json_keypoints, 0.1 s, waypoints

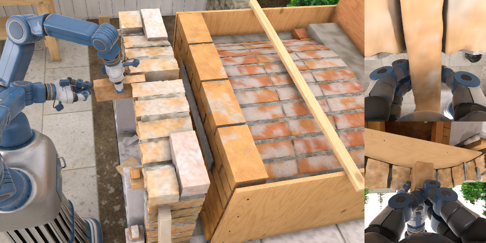R 357 93 595, 92 24 -31, -26 97 0, 0, tips 0 -7 115, 17 4 118, -17 4 118. L 479 98 606, 16 0 -99, 1 -100 0, 30, tips 0 28 116, 16 -25 116, -15 -25 117. Camera 442 -788 1513, 20 59 -78, 97 -21 9
{"right": {"points": [246.3, 64.0, 631.5, 359.3, 83.7, 594.7, 354.1, 103.0, 594.6], "thumb": [0.0, -7.2, 115.3], "index": [16.9, 4.0, 117.7], "middle": [-16.9, 4.1, 117.8]}, "left": {"points": [459.1, 98.0, 724.3, 478.9, 73.4, 605.9, 478.5, 123.6, 606.0], "thumb": [0.0, 27.7, 116.2], "index": [15.5, -25.0, 116.5], "middle": [-15.0, -25.3, 116.8]}}

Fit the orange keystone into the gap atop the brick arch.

{"right": {"points": [259.0, 63.5, 631.2, 371.9, 83.3, 594.4, 366.8, 102.6, 594.3], "thumb": [0.0, -8.3, 116.0], "index": [15.8, 6.3, 118.7], "middle": [-15.7, 6.3, 118.7]}, "left": {"points": [457.6, 97.9, 723.8, 478.4, 79.8, 605.6, 478.5, 116.1, 605.6], "thumb": [0.0, 24.2, 114.2], "index": [15.4, -21.3, 114.8], "middle": [-15.2, -21.9, 115.3]}}
